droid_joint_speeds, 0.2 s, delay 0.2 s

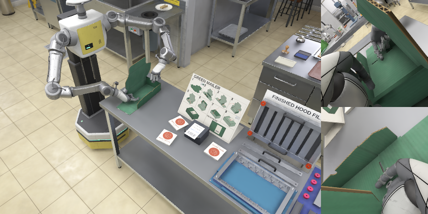R joints 39 49 -65 113 44 -29 131, 589 -16 44, -9 97 -22, 76 -8 -65, 60, tips 10 -2 134, 17 101 134, 7 47 80, -10 43 70. L joints 62 60 -78 81 -49 44 103, 636 166 68, 9 -14 -99, -12 98 -15, 17, tips 16 -27 122, 17 -74 124, 7 -47 83, -11 -43 71. Torso joints 745. Base. Camera 1724 -945 1245, -50 54 -68, 73 68 -1

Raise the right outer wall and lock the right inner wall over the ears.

[0.00, 0.00, 0.00, 0.00, 0.00, 0.00, 0.00, 0.37, 0.000, 0.000, 0.000, 0.000, 0.000, 0.000, 0.000, 0.000, 0.000, 0.000, 0.000, 0.000, 0.19, -0.23, -0.10, -0.04, -0.07, 0.05, 0.23, 0.83, 0.000, 0.000, 0.000, 0.000, 0.000, 0.000, 0.000, 0.000, 0.000, 0.000, 0.000, 0.000, 0.000, 0.000, 0.000, 0.00]
